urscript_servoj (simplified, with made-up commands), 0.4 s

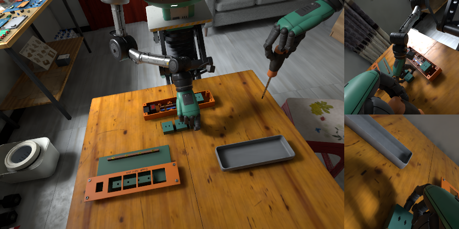R joints 14 12 -39 106 -10 -73 41, 455 -32 691, 0 0 -100, 100 4 0, 25, tips 16 20 106, 16 74 107, 7 45 63, -10 42 56, -22 41 51. L joints 120 71 -116 106 132 -65 -75, 440 224 928, 4 -4 -100, 12 99 -3, 24, tips 14 -27 124, 23 -65 125, 6 -67 126, -10 -43 56, -21 -38 54. Torso joints 218. Base. Camera 856 -111 1237, -64 1 -77, 13 99 -10
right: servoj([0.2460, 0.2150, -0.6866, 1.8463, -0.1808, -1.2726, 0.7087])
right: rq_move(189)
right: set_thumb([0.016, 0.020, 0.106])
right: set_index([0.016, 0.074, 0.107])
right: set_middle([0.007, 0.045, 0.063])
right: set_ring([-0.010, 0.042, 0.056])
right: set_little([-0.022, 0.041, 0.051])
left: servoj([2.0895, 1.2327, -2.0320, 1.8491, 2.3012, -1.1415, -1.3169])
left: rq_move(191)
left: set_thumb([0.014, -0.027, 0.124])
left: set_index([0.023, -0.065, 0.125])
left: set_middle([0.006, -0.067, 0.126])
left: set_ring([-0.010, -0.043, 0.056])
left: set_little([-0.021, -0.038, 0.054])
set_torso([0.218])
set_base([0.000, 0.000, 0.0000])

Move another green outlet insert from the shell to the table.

right: servoj([0.2457, 0.2146, -0.6873, 1.8421, -0.1820, -1.2690, 0.7105])
right: rq_move(187)
right: set_thumb([0.015, 0.019, 0.106])
right: set_index([0.016, 0.075, 0.108])
right: set_ring([-0.011, 0.042, 0.056])
right: set_little([-0.021, 0.041, 0.051])
left: servoj([2.0893, 1.2318, -2.0318, 1.8479, 2.3018, -1.1419, -1.3170])
left: rq_move(230)
left: set_thumb([0.017, -0.054, 0.115])
left: set_index([0.022, -0.054, 0.121])
left: set_middle([0.006, -0.052, 0.120])
left: set_ring([-0.011, -0.043, 0.055])
left: set_little([-0.020, -0.038, 0.054])
